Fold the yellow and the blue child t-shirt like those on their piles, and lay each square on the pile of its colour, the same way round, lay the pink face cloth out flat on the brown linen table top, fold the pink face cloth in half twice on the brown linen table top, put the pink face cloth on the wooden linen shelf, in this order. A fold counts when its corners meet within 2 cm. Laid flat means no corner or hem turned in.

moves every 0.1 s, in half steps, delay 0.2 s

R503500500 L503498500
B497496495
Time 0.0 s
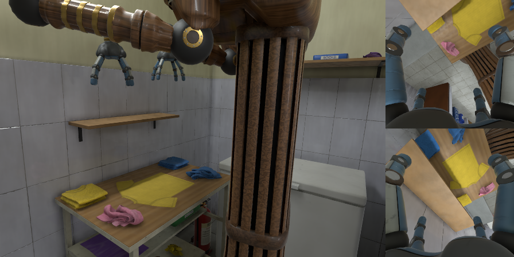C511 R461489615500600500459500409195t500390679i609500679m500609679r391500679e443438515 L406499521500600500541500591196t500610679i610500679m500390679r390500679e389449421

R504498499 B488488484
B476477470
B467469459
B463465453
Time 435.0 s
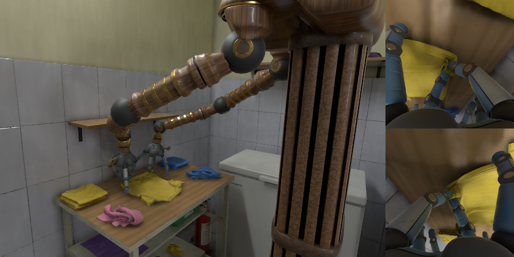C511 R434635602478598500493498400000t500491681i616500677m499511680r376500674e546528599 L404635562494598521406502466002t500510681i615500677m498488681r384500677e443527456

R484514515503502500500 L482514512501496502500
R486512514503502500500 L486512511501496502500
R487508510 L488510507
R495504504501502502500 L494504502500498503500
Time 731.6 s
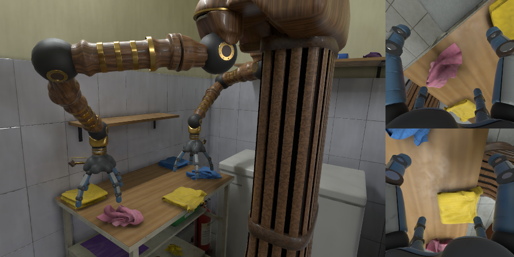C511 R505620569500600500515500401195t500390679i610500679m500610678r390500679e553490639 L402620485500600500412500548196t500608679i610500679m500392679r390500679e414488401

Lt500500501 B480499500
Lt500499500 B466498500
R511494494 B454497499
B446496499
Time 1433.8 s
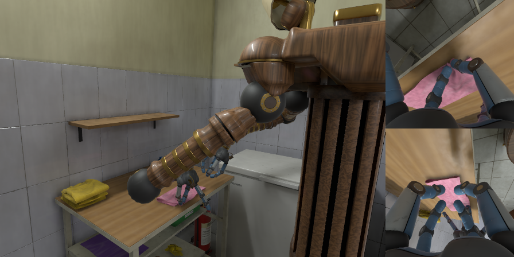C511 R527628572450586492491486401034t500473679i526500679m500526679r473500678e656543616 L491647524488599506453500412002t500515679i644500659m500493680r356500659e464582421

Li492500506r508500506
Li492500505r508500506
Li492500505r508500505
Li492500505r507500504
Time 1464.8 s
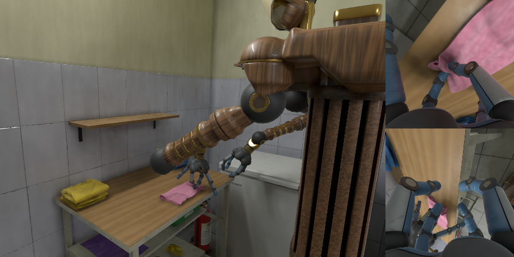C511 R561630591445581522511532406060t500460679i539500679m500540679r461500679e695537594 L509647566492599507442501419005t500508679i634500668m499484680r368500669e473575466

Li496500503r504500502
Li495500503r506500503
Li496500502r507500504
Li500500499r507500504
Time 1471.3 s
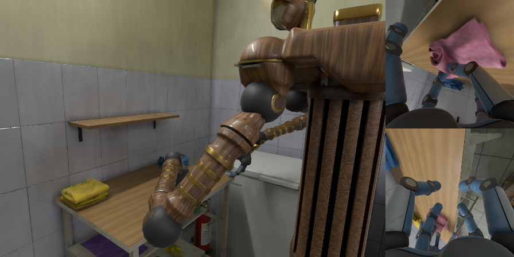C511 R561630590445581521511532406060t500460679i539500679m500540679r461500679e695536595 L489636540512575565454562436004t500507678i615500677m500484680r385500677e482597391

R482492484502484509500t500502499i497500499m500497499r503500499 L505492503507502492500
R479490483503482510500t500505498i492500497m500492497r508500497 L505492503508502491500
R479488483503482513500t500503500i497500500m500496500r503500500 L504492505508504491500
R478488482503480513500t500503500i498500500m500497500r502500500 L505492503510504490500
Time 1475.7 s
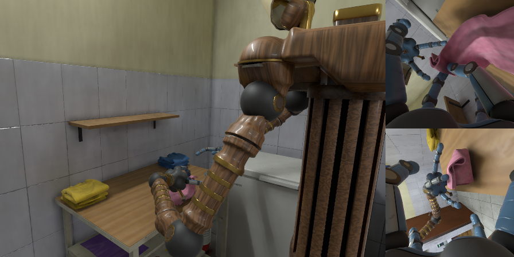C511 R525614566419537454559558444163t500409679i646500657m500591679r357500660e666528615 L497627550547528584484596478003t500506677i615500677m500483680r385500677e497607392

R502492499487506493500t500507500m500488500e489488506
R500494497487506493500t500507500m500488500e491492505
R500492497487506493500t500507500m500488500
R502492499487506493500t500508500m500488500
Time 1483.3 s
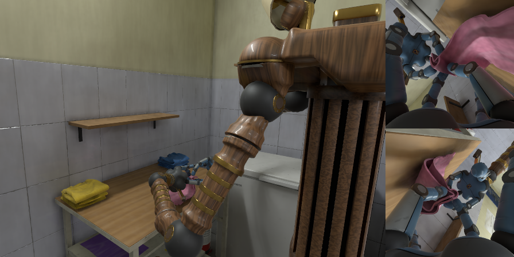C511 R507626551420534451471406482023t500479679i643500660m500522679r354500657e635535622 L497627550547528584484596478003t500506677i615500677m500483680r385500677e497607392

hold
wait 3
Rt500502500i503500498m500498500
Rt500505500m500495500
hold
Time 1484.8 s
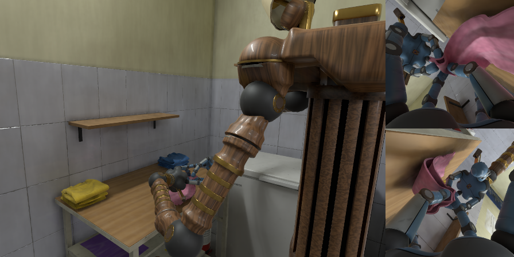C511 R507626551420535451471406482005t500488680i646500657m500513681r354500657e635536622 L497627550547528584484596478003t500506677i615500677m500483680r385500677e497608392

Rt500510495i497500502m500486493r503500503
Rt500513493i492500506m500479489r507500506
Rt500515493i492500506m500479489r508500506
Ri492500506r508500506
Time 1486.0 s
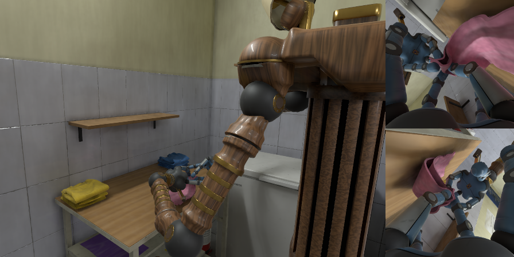C511 R507625551420535451471406482001t500491681i625500672m500512684r375500672e635535622 L497627550547528584484596478003t500506677i615500677m500483680r385500677e497608392

Ri495500503
Ri495500503
hold
hold
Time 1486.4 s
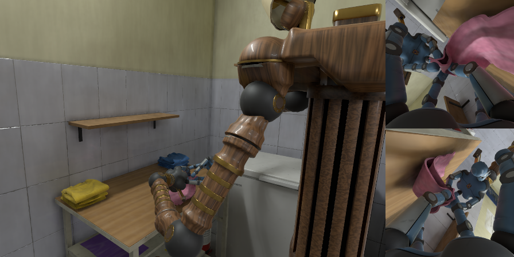C511 R507625551420535451471406482001t500491681i619500675m501512684r383500676e635535622 L497627550547528584484596478003t500506677i615500677m500483680r385500677e497608392

Rr501500500
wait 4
Lt500495497i502500499m500514492r498500499
Lt500505499i513500493m500505495r487500494
Lt500516501i523500487m500494498r477500487
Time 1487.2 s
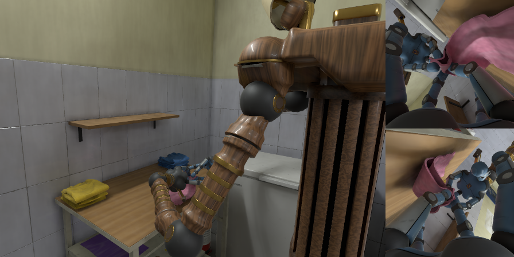C511 R507625551420535451471406482001t500491681i616500677m501512684r385500677e635535622 L497627550547528584484596478003t500506677i616500677m500483680r384500677e497608392

Lt500521502i528500482m500489499r478500486
Lt500517501i514500491m499486501r484500489
Lt500508500i508500493m500492501r489500491
Lt500501500i507500494
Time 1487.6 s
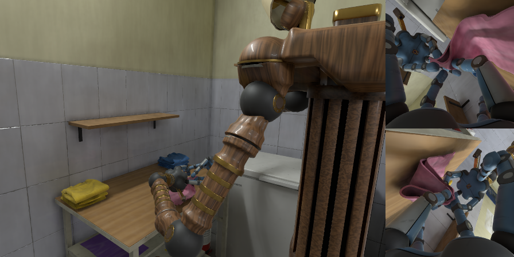C511 R507625551420534451471406482001t500491681i619501676m500512684r385500677e636535622 L496627550547527584484596478031t500526679i638500664m500476678r361500663e497608392

Ri497499501 Li509500492
Li511500490r496500496
Li511500490
Li510500490r495500496
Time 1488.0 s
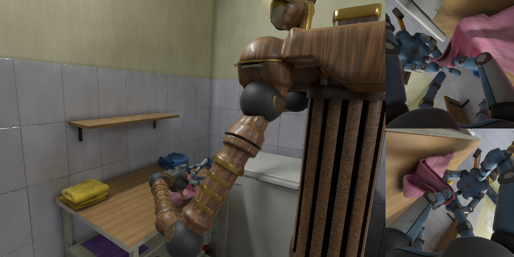C511 R507625551420535451470406482001t500491681i619501675m500512684r385500677e636536622 L496627550546527584484596478035t500527679i640500663m500473678r358500661e497608392

Li511499490
Li511499490
R500500500 Li511499489r499500499
L500498490i511499489
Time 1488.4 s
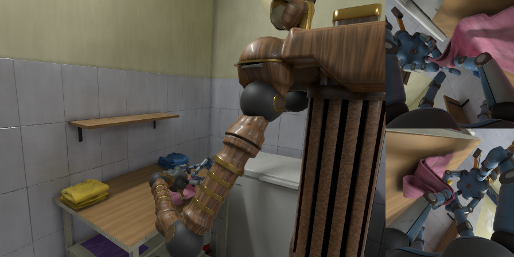C511 R507625551420534451470406482001t500491681i621502674m500512684r385500677e636536622 L496627551546527585484596478035t500527679i643500661m500473678r354500658e497608392

L495494484i512499487
L489492476i512500487
L485492468
Ri492496504 L483490465i514500486
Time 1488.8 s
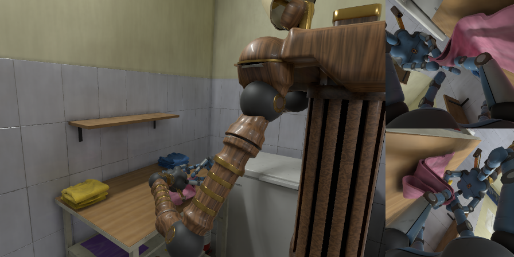C511 R507625550420534452470406483001t500491681i624504672m501512684r385500677e636536622 L495627549545527585484596478035t500527679i643500659m500473678r354500657e498608390

L480488462i516499484
R501500504507498499500i491495505 L479486461i514498486e482484481
R501500504512498496500 L476486460494506499500i512496486
R500496500517498492500i492495504 L475486461490504500500i510495488
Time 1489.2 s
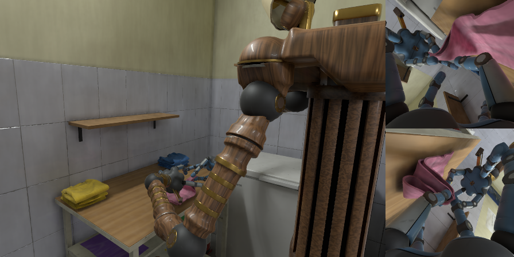C511 R507625551420535452469406483001t500491681i624505672m501512684r385500677e636536622 L490625542545527585482596478035t500527679i649503654m500473678r354500657e498606385

R499490496518498491500i496499502 L475488461490502503500i499499501
R499488493518498488500 L473486463489502506500i496501505
R501488494522500485500 L469484464489502509500i495501505
R501488494523500484500 L470484465489502509500i496501504
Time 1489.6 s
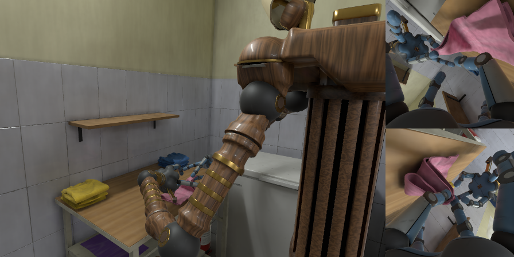C511 R507624551424547456463412471001t500491681i616500677m500512684r385500677e646543619 L484622534545535582480594471035t500527679i650499653m500473678r354500657e492601379

R499488496523500484500 L470486465489500506500e465464479
R498490497525500483500 L466488466489500506500
R496490495525502483500 L467486468489502509500
R497490492525502483500 L468486469489502509500i499500501
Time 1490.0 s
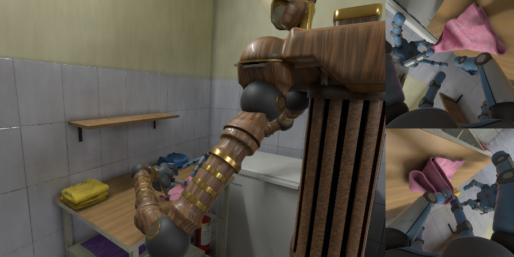C511 R507623550430563465453423456001t500490681i616500677m500511684r385500677e650556613 L477620526543544579474590464035t500527679i647500657m500473678r354500657e486593374

R497490492525500483500m500478489 L469486471491500507500
R498490491524500481500 L468488472491500507500
R497490492524500481500t500514492 L469488474491500507500
R497490492523500484500 L473488475492500506500e473468491
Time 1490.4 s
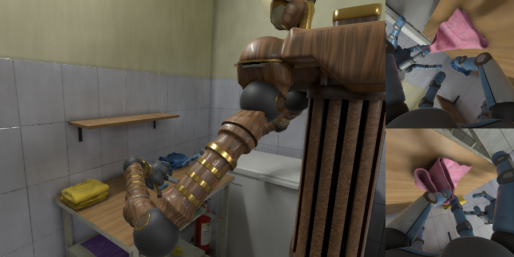C511 R507621550439576478444439444001t500490682i615500677m500511684r385500677e640557615 L470617520540553575469585457035t500527679i646500657m500473678r354500657e480586370

R497492492520500487500 L475488479492500506500e475470491
R498494491518500488500 L478490482492500506500e479474496
R498496491516500488500 L480490485494500505500
R499496493511500491500 L486494488
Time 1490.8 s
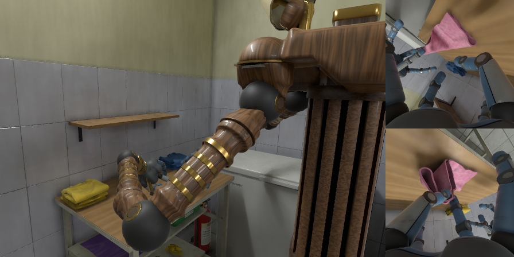C511 R506620549448585491438455435001t500489682i615500677m500510684r385500677e626553618 L463616515537559571465580452035t500527679i646500658m500473678r354500657e475580368

L495496494498500501500
hold
hold
hold
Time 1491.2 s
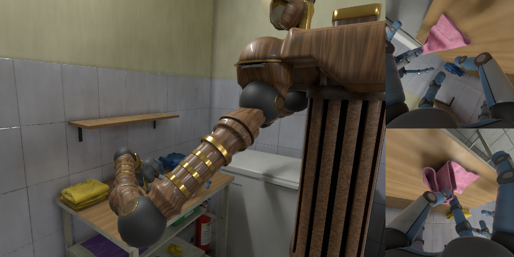C511 R506620549451587495437461433001t500489682i615500677m500510684r385500677e620552619 L461615513537561570464579450035t500527679i646500658m500473678r354500657e474578367

hold
hold
R503500500 L503500500
L504500502
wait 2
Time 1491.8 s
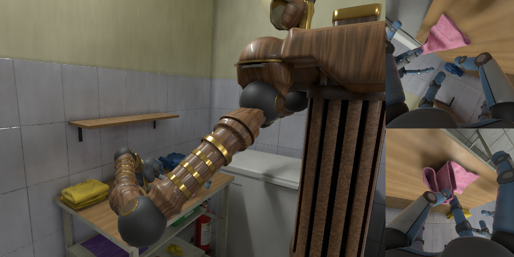C511 R506620549451587495437461433001t500489682i615500677m500510684r385500677e620552619 L461615514537561570464579450035t500527679i646500658m500473678r354500657e474578367

hold
R500500497503502498500 L499500496
R498500494506502495500 L497500492
R495500491509500495500 L493502491
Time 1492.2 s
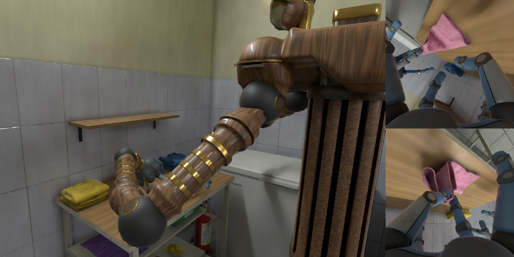C511 R506620549452587496436462433001t500489682i615500677m500510684r385500677e619552619 L461615514537561570464579450035t500527679i646500658m500473678r354500657e474578367

R494500489509500495500 L493502491
R494500489509500493500 L493502491
R493502488509500493500 L491502489
R492504486511500491500 L490502487
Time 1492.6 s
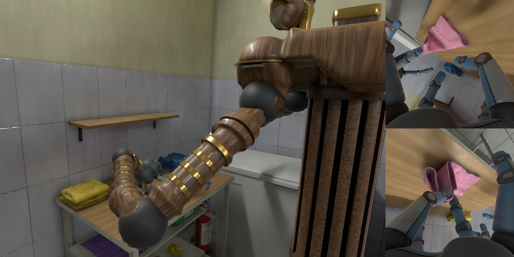C511 R504621547456590502435469431001t500489682i615500677m500510684r385500677e610551618 L459616512537561570464579450035t500527679i646500658m500473678r354500657e475578366

R493504485511500491500 L490502487
R493504485512502493500 L490504487
R490506485514502492500 L490504487
R490508485513500490500 L489504486
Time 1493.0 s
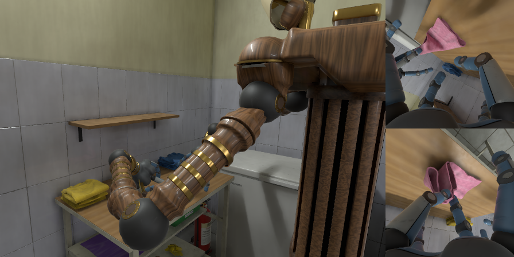C511 R503622544461592509433478429001t500489682i615500677m499510684r385500677e598551616 L457617509537561570464579450035t500527679i646500658m500473678r354500657e476579365

R491508482513500490500 L489504486e496492498
R491510482515500490500 L489502486
R491510482515500490500 L489502486
R489512483514502489500 L487504487
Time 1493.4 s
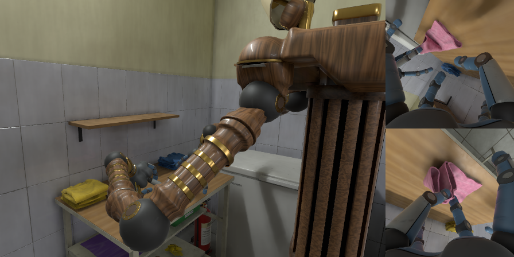C511 R500624541468593519432491428001t500489682i615500677m499510684r385500677e583550612 L454618506537561570464579450035t500527679i646500658m500473678r354500657e476578364

R489514483513500490500 L487504487
R488516482514500492500 L489504486
R491518482515500490500 L489504486
R491518482514500492500 L489504486
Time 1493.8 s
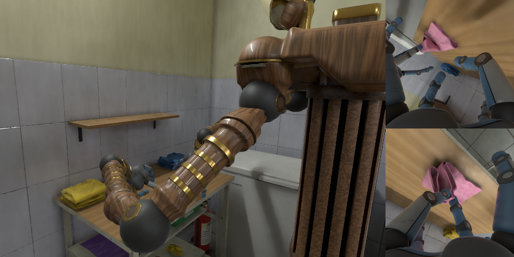C511 R497627537475593528431503428001t500488682i615500677m499509684r385500677e570551605 L450619503537561570464579450035t500527679i646500658m500473678r354500657e477578363

R491518482514500492500 L490504487
R489518483513500490500 L491504489
R489516483513500490500e450500463 L491502489
R490516485511500491500e449490464 L491502489
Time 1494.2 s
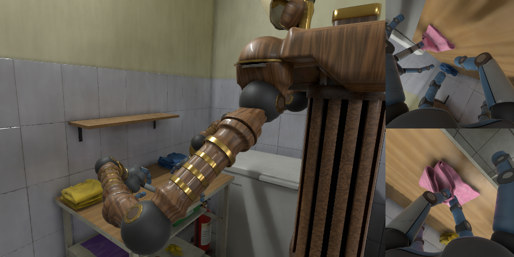C511 R495632534482591538432516428001t500488682i615500677m499509684r385500677e558552597 L447621500537561570464579450035t500527679i646500658m500473678r354500657e478578362

R493516485512500493500e450484466 L490502487
R493514485511500494500e453484463 L491502489
R493514485509500493500e456484464 L491502489
R492516486509500493500e457486462 L493502491
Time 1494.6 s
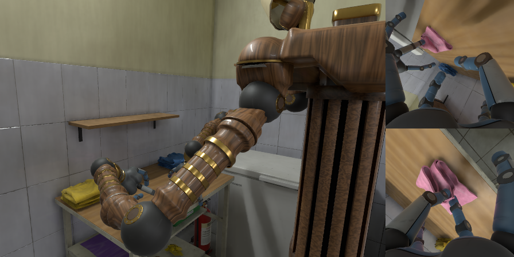C511 R493636530487588546433526430001t500488682i615500677m499509683r385500677e547549589 L445621497537561570464579450035t500527679i646500658m500473678r354500657e478578361

R492516486508500494500e460486463 L494502492
R493516485506500495500e463488463 L495502494
R493514485505500496500e468490466 L498500494
R495508491503500498500e481494479 L499498496
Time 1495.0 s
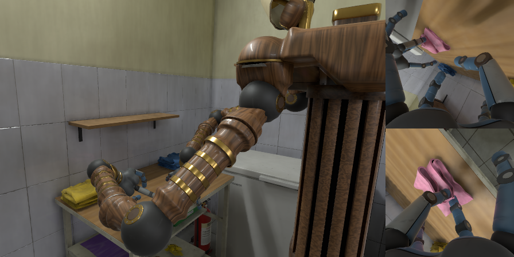C511 R490639527492585551435534432001t500488682i615500677m499509683r385500677e538546581 L443622495537561570464579450035t500527679i646500658m500473678r354500657e478578361

hold
hold
hold
hold
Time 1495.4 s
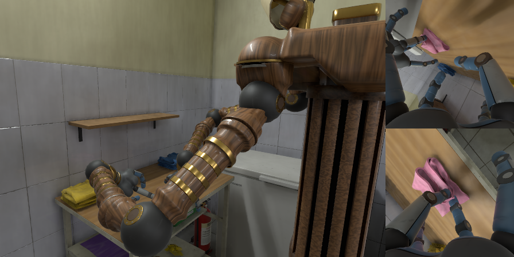C511 R490641526493585552435536433001t500488682i615500677m499509683r385500677e536545578 L442622495537561570464579450035t500527679i646500658m500473678r354500657e478578361

R503498500
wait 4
R500500497
R499502496503500500500
R499502496504500499500
